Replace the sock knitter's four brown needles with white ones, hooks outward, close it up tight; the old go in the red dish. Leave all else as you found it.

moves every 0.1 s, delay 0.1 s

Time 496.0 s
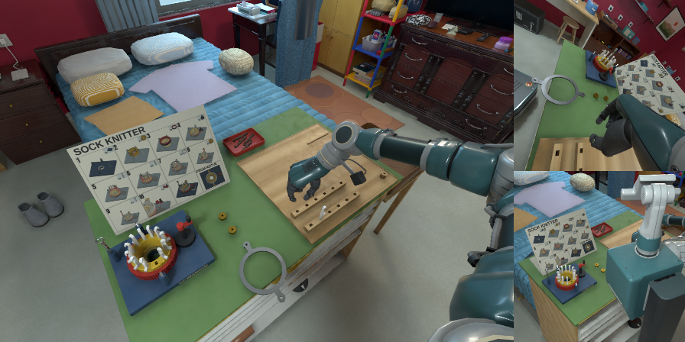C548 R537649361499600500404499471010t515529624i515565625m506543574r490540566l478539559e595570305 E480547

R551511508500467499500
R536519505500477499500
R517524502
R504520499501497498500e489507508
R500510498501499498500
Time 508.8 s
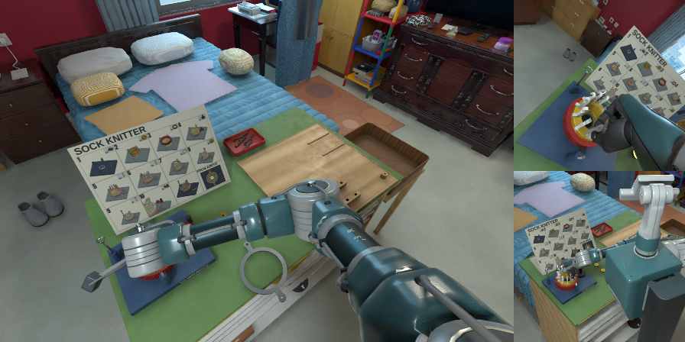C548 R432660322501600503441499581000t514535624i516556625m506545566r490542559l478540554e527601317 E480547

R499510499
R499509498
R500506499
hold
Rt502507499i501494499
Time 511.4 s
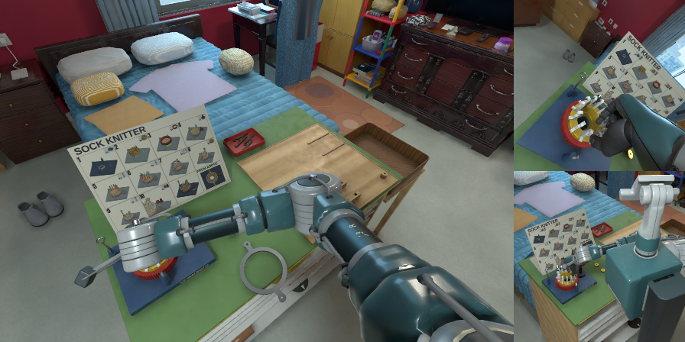C548 R432653322501600503441499581011t514528624i515565626m507544573r490540566l479539559e528598319 E480547

R500497498t501501500i500499500
R504486498500501500500
R512477497498503499500
R529482495490512497500
R546496493481521495500e528501501
R556508492475526495500e539507497
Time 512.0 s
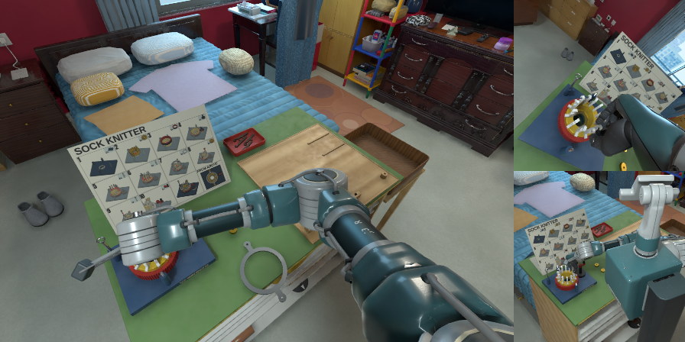C547 R440647320503600494450507586009t515529624i515564626m507543574r490540566l479539559e535597321 E480547

R559512493473527497500e548509493
R560515492473527500500e556511488
R561515491473527502500e563508483
R561515490473527504500e568505477
R561515490474527507500e572499471
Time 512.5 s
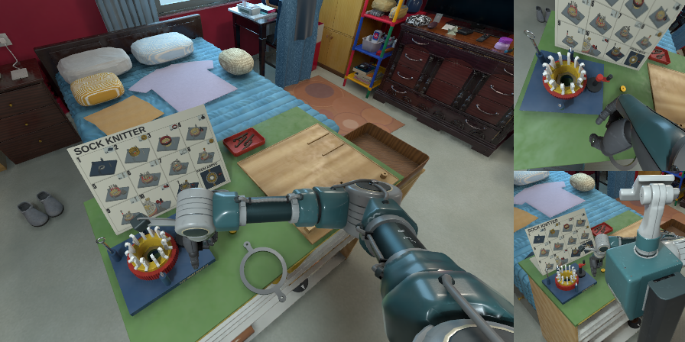C548 R466652315493589455487544589009t515529624i515564626m507543574r490540566l479539559e556600316 E480547

R562516490475527509500
R562516489476527512500
R562516488478526514500
R562516487479526516500
R562516487480527518500
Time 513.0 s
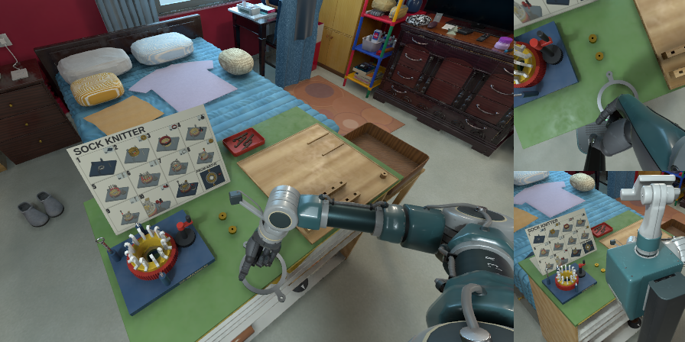C548 R495658309453559434512578561009t515529624i515564626m507543574r490540566l479539559e592595297 E480547

R560516487482527519500
R555514489486524518500
R548513490490521517500
R541515492492519515500e513490477
R532523495494515512500e506510478
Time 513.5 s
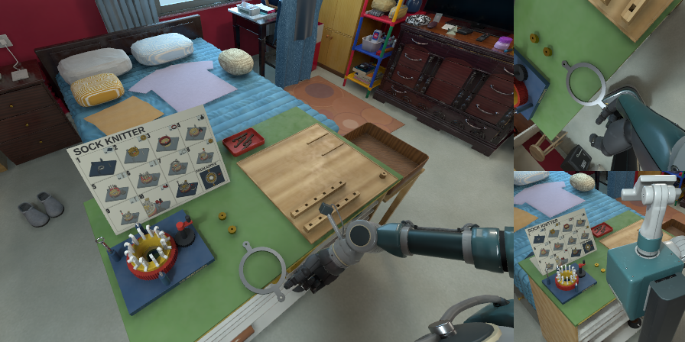C547 R524665304413518454504595531009t515529624i515564626m507543574r490540566l479539559e613577278 E480547

R521530498496511509500
R506533502
R497532505499502502500
R493529506
R494524505
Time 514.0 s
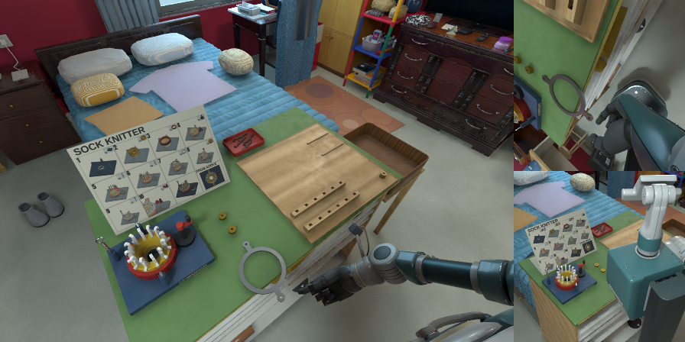C547 R530679306407506465497596526009t515529624i515564626m507543574r490540566l479539559e609592272 E480547

R496513502
hold
R500500499
hold
hold
R492501500500501500500
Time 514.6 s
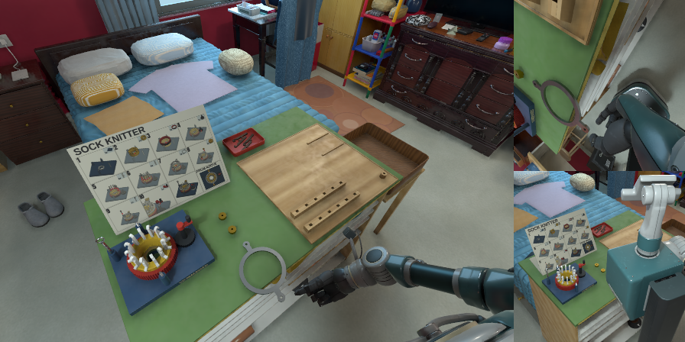C547 R530684307407507465497596526009t515529624i515564626m507543574r490540566l479539559e607595272 E480547

R484503502500503500500
R477505502500504500500
R476505502501505499500
R479504501
R482502500
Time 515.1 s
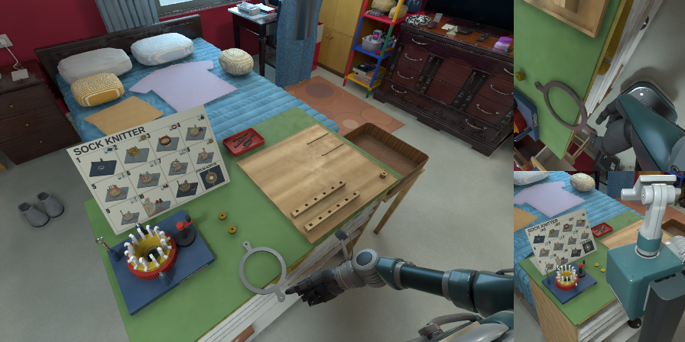C547 R521686308405507470499596527009t515529624i515564626m507543574r490540566l479539559e605599272 E480547

R485501500
R486501499
R490500499
hold
R499499499
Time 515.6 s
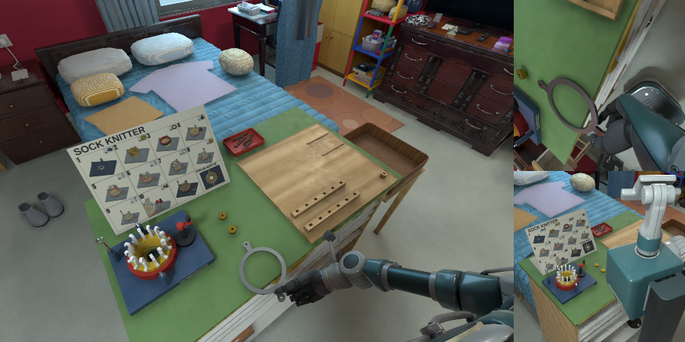C547 R515687308405507471499596527009t515529624i515564626m507543574r490540566l479539559e603602274 E480547

hold
R499500499
Rt500503500i501495500
Rt500505500i501494500
hold
Rt499504500i500494500
Rt499504500i500494500
